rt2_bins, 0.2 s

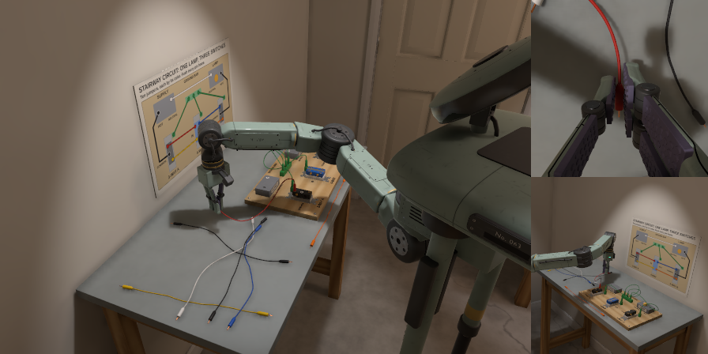R 765 244 58, 0 0 -100, -9 100 0, 7. Base. Camera -180 715 823, 69 -48 -54, -58 -81 -2

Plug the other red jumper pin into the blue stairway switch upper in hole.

0 126 123 138 128 135 112 255 128 128 128
